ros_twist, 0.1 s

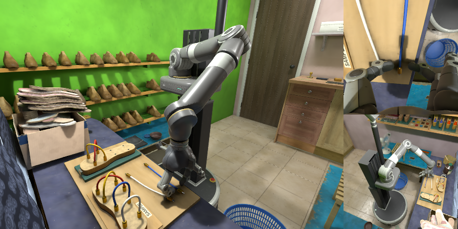R 482 390 20, 0 0 -100, -100 -3 0, 33, tips 0 -29 160, 30 116 165, 0 28 162, -30 118 163. Base. Camera 861 732 498, -66 -66 -36, -71 70 3

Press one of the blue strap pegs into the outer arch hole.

twist: {linear: {x: -0.002, y: -0.022, z: 0.084}, angular: {x: 0.00, y: 0.00, z: 0.04}}
gripper: {position: 0.051}
thumb: {thumb_x: 0.000, thumb_y: 0.000, thumb_z: 0.000}
index: {index_x: 0.000, index_y: 0.000, index_z: 0.000}
middle: {middle_x: 0.000, middle_y: 0.000, middle_z: 0.000}
ring: {ring_x: 0.000, ring_y: 0.000, ring_z: 0.000}
cmd_vel: {linear: {x: 0.000, y: 0.000}, angular: {z: 0.00}}
